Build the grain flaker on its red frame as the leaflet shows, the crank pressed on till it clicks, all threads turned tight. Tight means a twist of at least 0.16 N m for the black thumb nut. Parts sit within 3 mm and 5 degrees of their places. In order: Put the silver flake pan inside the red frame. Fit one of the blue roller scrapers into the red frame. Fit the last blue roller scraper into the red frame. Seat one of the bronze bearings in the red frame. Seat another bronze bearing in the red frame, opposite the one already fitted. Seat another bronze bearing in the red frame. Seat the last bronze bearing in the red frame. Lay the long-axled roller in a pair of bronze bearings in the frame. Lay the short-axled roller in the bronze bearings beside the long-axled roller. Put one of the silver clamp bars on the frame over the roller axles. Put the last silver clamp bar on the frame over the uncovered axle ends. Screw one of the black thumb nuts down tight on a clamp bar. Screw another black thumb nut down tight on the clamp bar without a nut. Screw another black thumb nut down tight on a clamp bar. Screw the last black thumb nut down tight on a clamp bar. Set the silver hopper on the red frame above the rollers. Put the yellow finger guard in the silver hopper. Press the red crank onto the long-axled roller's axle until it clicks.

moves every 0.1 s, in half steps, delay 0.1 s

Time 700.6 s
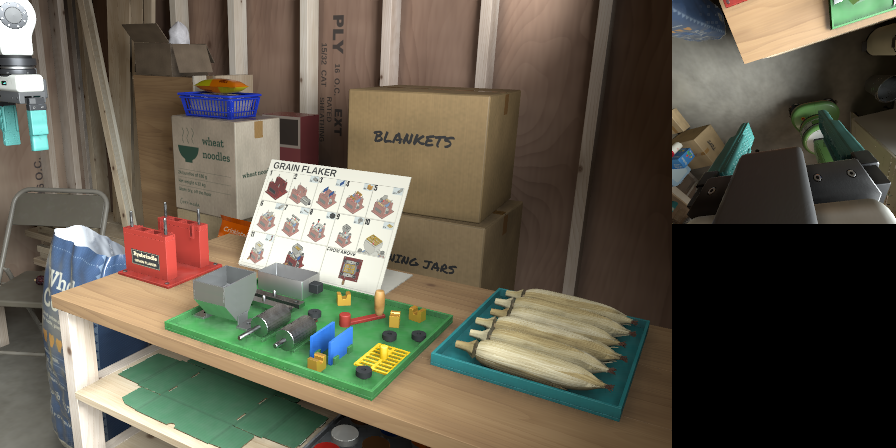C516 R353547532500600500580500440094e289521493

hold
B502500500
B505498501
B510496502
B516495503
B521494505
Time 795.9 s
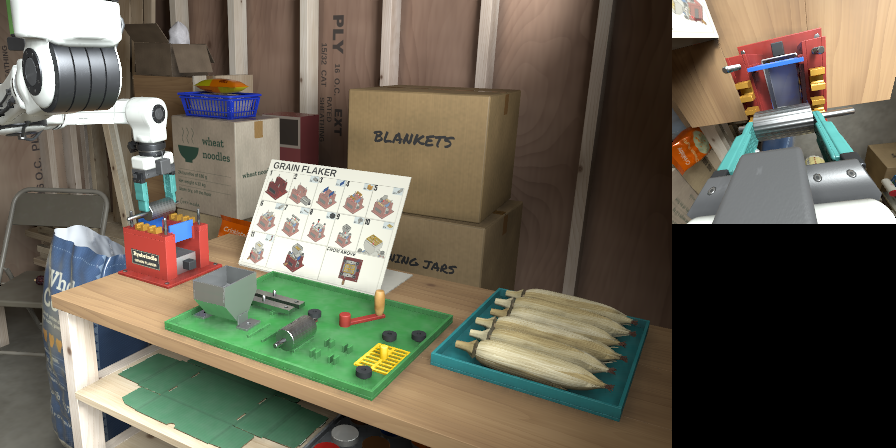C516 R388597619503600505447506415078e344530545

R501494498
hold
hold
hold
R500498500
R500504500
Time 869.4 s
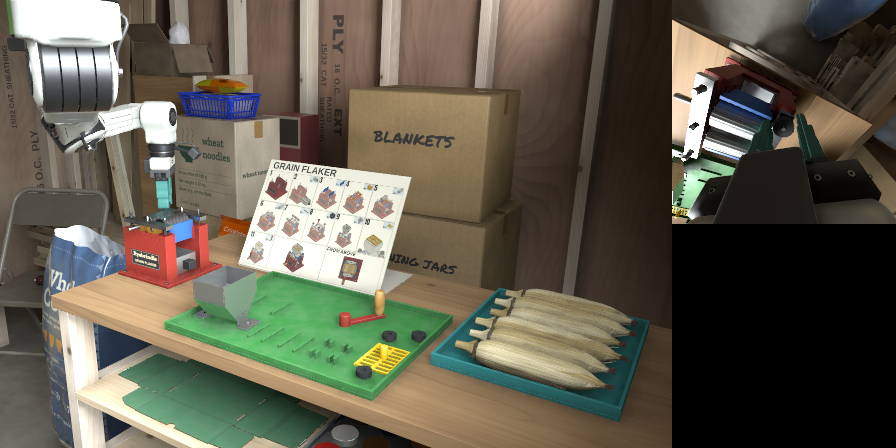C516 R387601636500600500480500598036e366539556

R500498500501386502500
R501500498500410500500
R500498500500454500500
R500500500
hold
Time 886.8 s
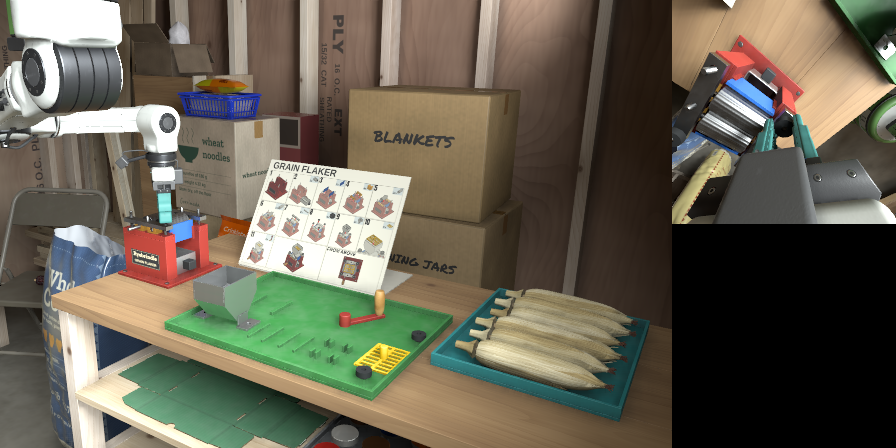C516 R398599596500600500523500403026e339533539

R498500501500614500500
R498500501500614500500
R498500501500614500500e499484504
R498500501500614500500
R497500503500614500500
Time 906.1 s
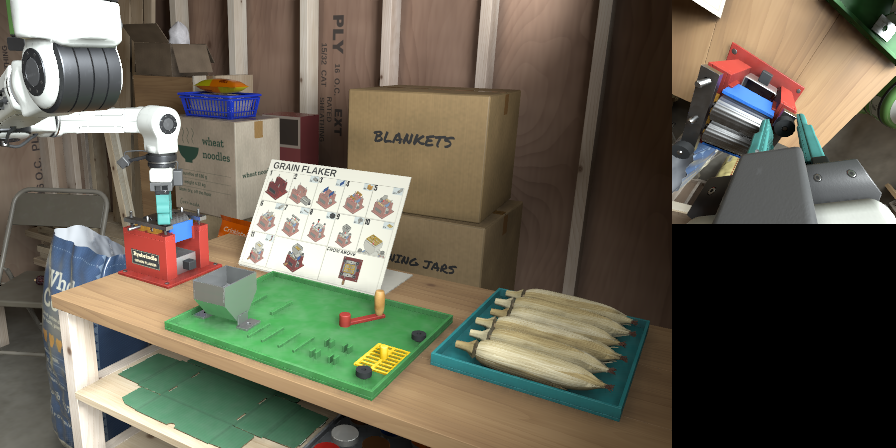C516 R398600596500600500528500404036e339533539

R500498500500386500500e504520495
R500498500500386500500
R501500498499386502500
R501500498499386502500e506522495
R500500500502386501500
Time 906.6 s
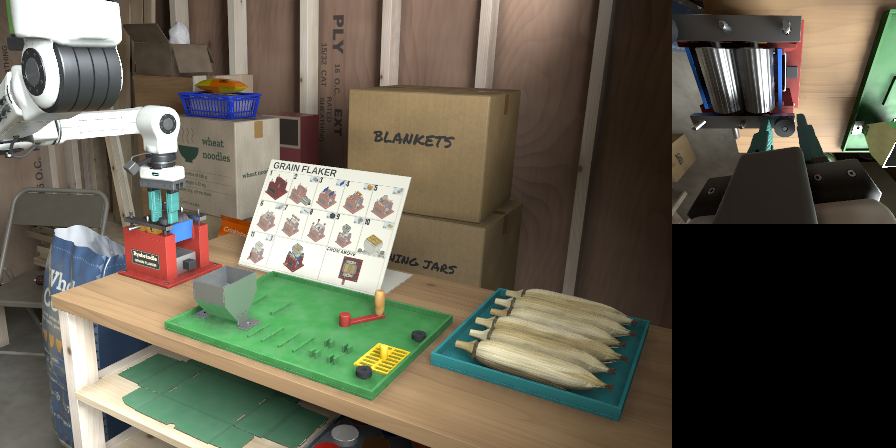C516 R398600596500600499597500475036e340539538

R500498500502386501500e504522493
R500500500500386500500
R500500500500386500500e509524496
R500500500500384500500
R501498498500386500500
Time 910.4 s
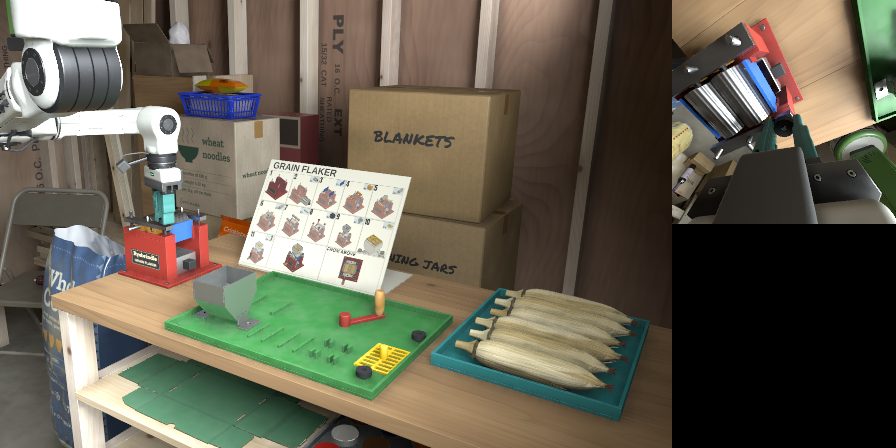C516 R398600596500600500559500419026e340534539

R500498500498610499500
R500498500498610499500
R500496500498608499500e497480503
R500496500498608499500
R500496500498610499500
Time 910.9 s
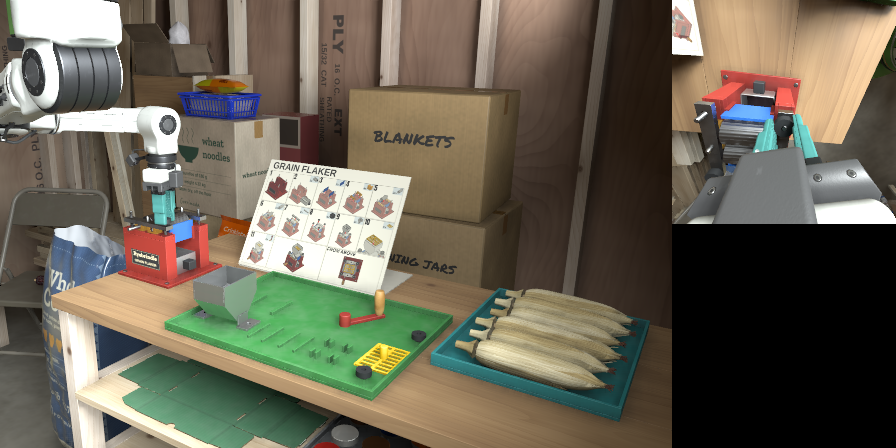C516 R398600596499600500466500406026e339530540

R500496500498610499500e499482504
R500496500498608499500
R500496500498608499500
R500496500498610499500e501484504
R500496500500610500500
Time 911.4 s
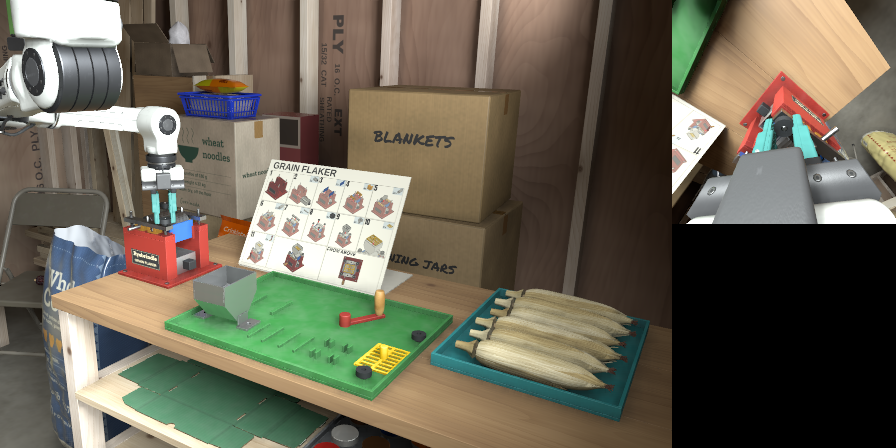C516 R398600596500600500403500476026e339527541

R500496500500586500500
R500496500500544500500
hold
hold
hold
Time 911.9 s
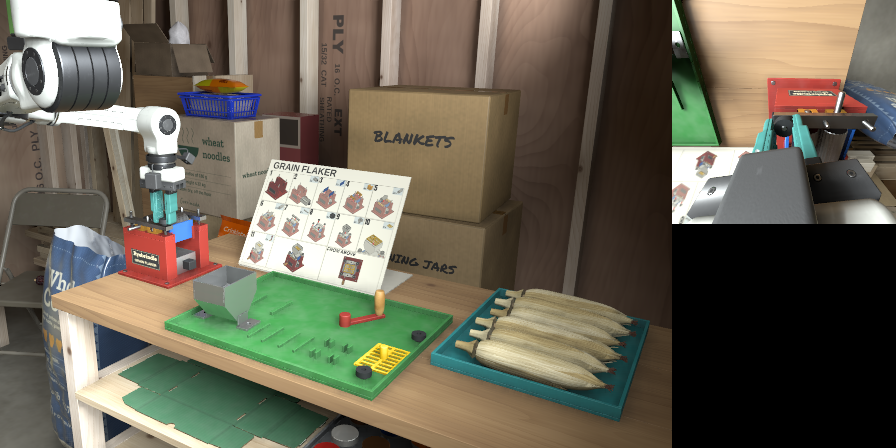C516 R398600596500600500406500534026e339525541

hold
R500496500500500500510
hold
hold
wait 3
R500500500500492500500
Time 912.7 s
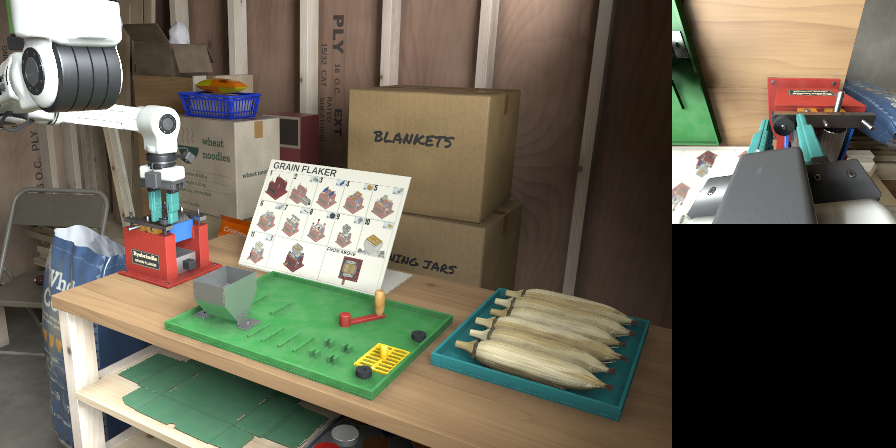C516 R398600596500600500406500534036e339525541

R500502500500476500500
R500502500500450500500e500502500
R501500498500416500500
R501498498500394500500
R500500500500388500500e501510498
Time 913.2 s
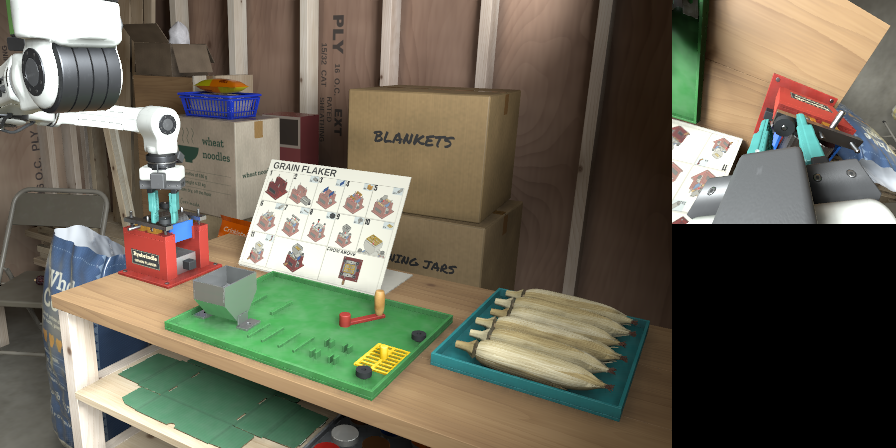C516 R398600596500600500401500489036e339525541

R500500500500386500500
R500500500499386502500
R501500498499386502500e502514499
R500500500500386500500
R500498500502386501500
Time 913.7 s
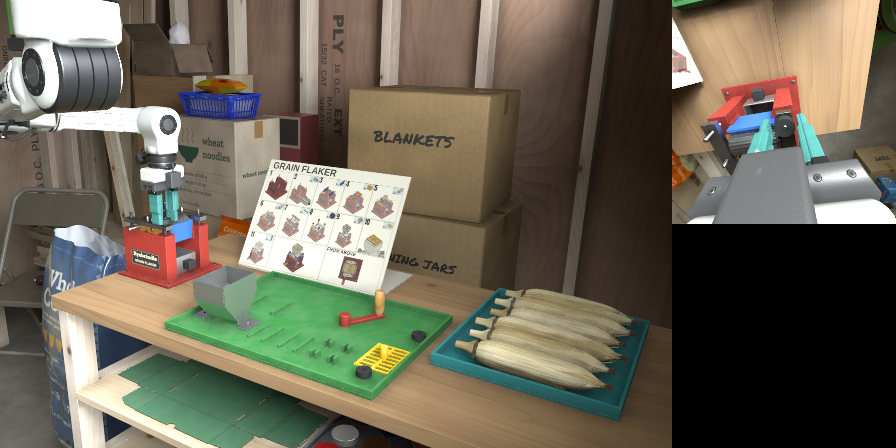C516 R398600596500600499457499409036e339529541

R500498500500384500500e501514496
R501500498500384500500
R498500499500386500500
R500500500499386502500e503518497
R500500500499386502500
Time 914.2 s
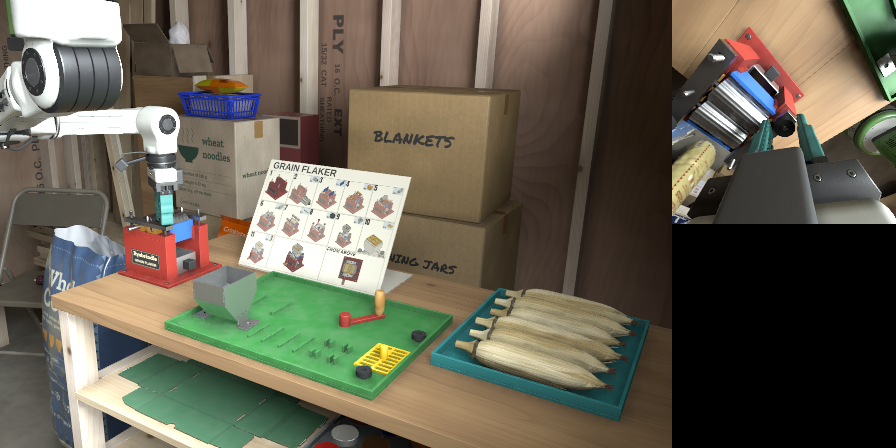C516 R398600596500600500556500417036e339534539

R500498500500386500500
R501498498500386500500e502522492
R501500498500386500500
R500500500499386502500e506520495
R500500500499386502500
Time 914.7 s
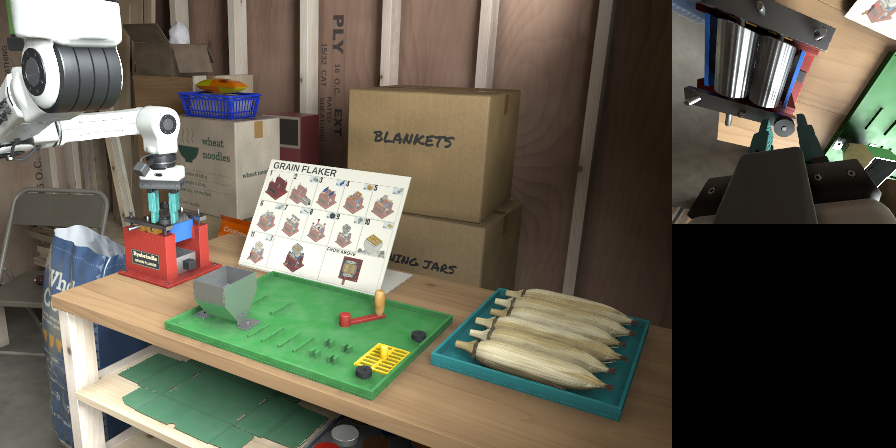C516 R398600596500600500600500505036e340540538

R500500500501386502500
R500500500502386501500e506526493
R500498500502384501500
R500498500500386500500
R502500499500386500500e512528493
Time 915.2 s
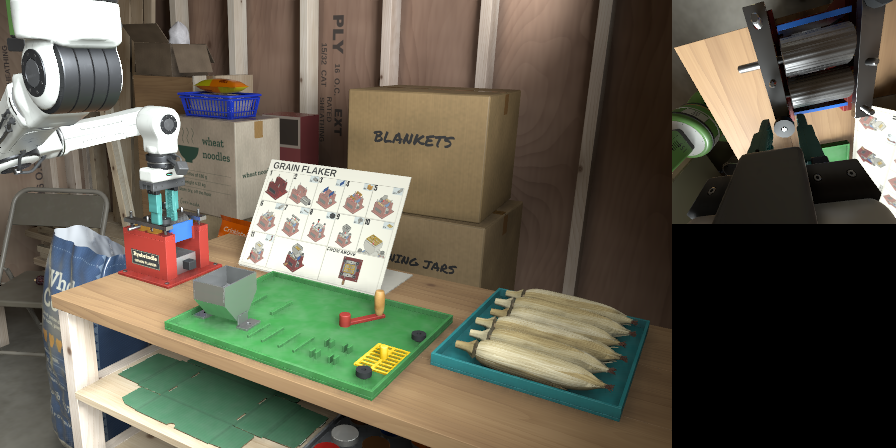C516 R398600596500600500546500589036e342546536

R500500500500386500500
R500500500500386500500
R500500500500410500500e510524493
R500500500501454502500
hold
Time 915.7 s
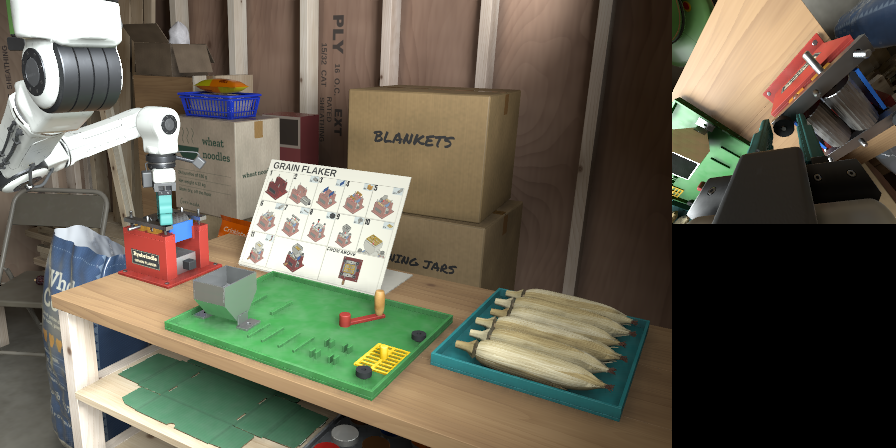C516 R398600596500600499459501591036e346554534

R501500498500500500500
R500498500500500500464
R500498500
hold
hold
hold
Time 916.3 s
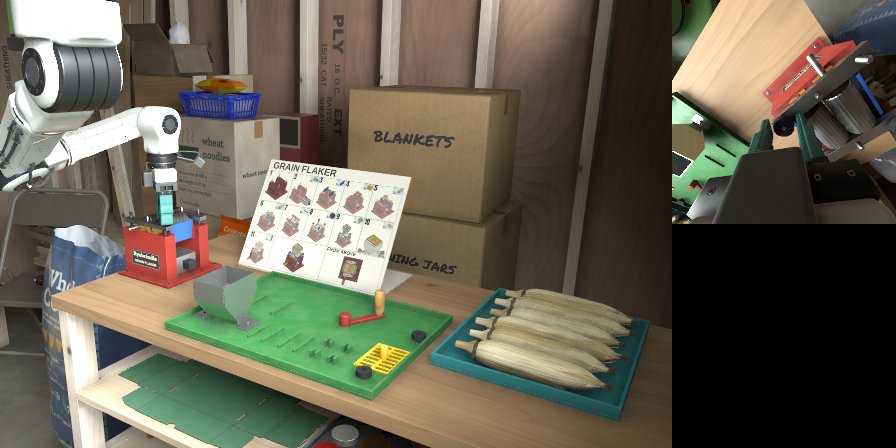C516 R398600596499600500457500590033e346554534

hold
hold
hold
R500500500500524500500
R500500500501566498500
R500500500501598498500e486472506
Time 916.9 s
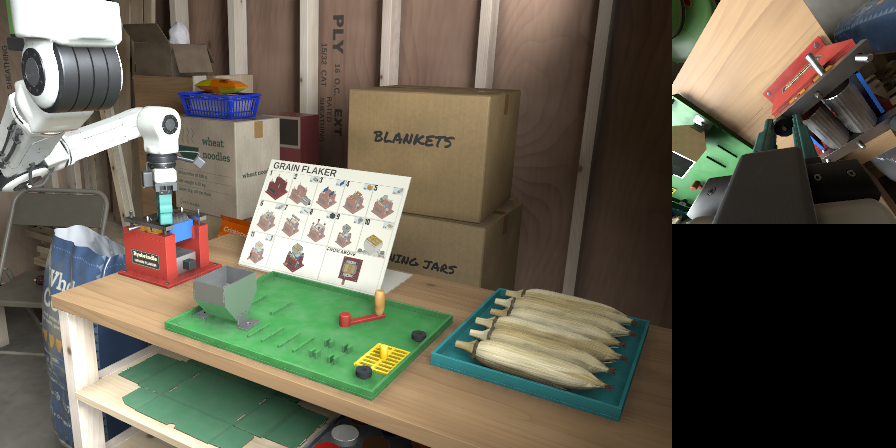C516 R398600596499600500463500593026e346554534

R500500500500608500500
R500500500500610500500
R500500500498610499500e489468509
R499500502498610499500
R499498502498610499500
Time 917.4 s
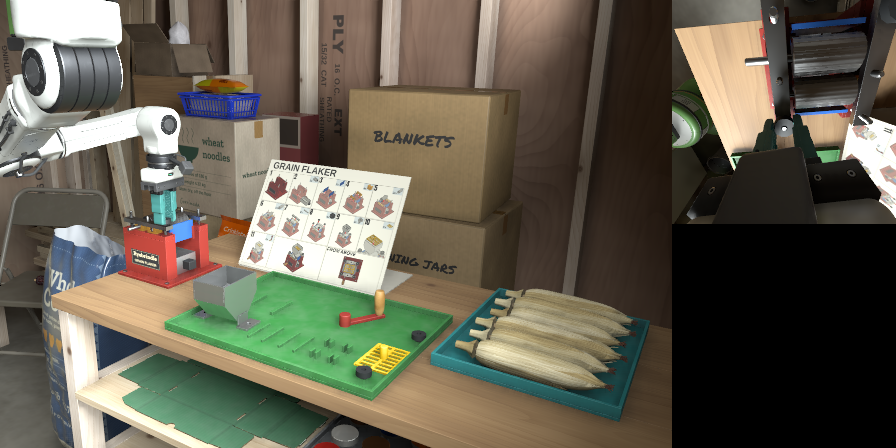C516 R398600596500600500552500585026e342547536

R499498502500610500500e491470508
R499498502500610500500
R499498502500610500500
R499498502500610500500e496476507
R499498502500612500500
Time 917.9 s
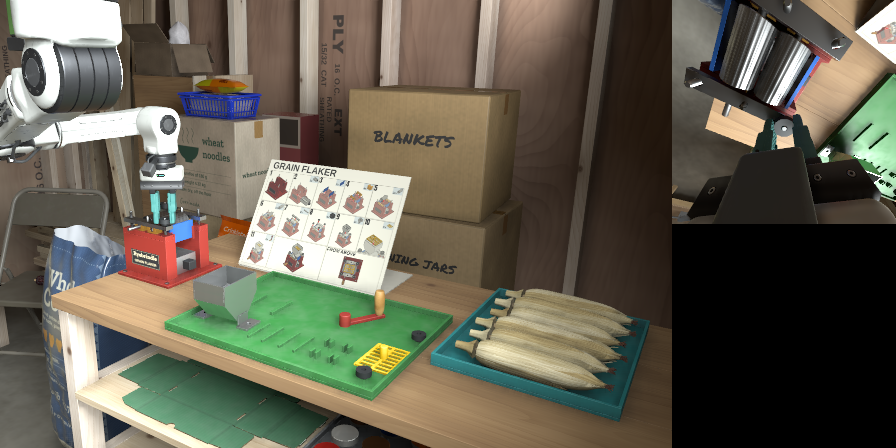C516 R398600596500600500600500504026e340540537

R499498502500612500500e496474507
R499498502500610500500
R499498502500610500500e498474508
R499498502500610500500
R500498500500610500500
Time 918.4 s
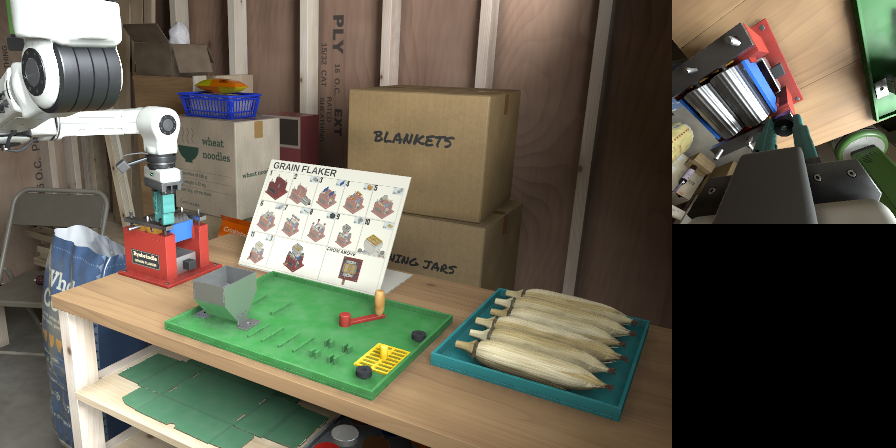C516 R398600596500600500558500419026e339534539

R500498500498610499500e498480506
R500498500498610499500
R500498500498610499500
R500498500498610499500e502484507
R500498500500588500500
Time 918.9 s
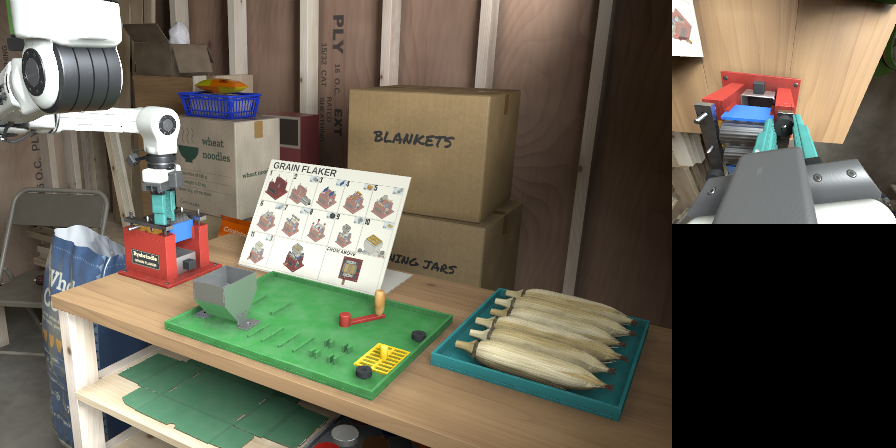C516 R398601596500600500465500406026e339530540

R502498501500548500500
hold
hold
R500498500500504500510
hold
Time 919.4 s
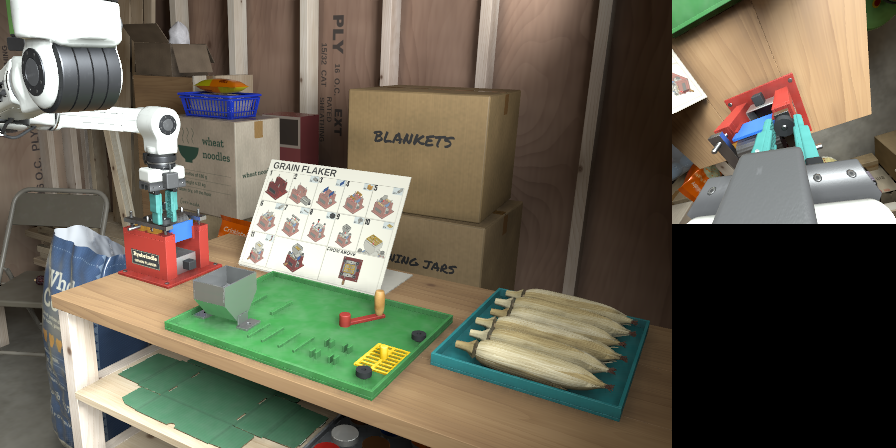C516 R398600596500600500432499427028e339528541

hold
hold
hold
hold
R501496498500500500500
